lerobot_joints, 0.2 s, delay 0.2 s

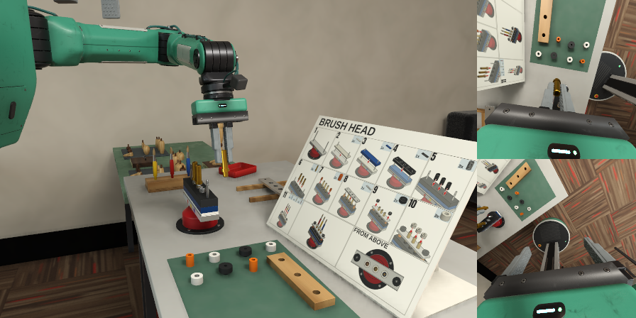R joints 98 38 -59 123 -63 115 -87, 396 -152 453, 0 0 -100, 0 -100 0, 110. L joints 90 53 -97 120 86 -72 -1, 513 190 195, 9 -19 -98, -92 -38 -1, 13. Torso joints 683. Base. Camera 574 -591 381, -4 97 -24, 100 4 -1
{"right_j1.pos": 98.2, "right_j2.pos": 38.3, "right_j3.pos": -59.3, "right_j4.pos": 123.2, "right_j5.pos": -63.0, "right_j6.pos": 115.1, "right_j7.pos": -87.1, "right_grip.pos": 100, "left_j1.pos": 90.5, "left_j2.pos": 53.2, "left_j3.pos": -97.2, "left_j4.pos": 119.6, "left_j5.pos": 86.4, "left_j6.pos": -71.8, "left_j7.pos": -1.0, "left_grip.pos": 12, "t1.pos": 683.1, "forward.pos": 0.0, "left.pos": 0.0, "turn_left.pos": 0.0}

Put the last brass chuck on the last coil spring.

{"right_j1.pos": 97.9, "right_j2.pos": 38.4, "right_j3.pos": -59.4, "right_j4.pos": 123.3, "right_j5.pos": -63.3, "right_j6.pos": 115.0, "right_j7.pos": -87.3, "right_grip.pos": 100, "left_j1.pos": 87.8, "left_j2.pos": 69.5, "left_j3.pos": -98.6, "left_j4.pos": 128.2, "left_j5.pos": 85.2, "left_j6.pos": -66.8, "left_j7.pos": -9.1, "left_grip.pos": 0, "t1.pos": 685.1, "forward.pos": 0.0, "left.pos": -0.1, "turn_left.pos": 0.0}
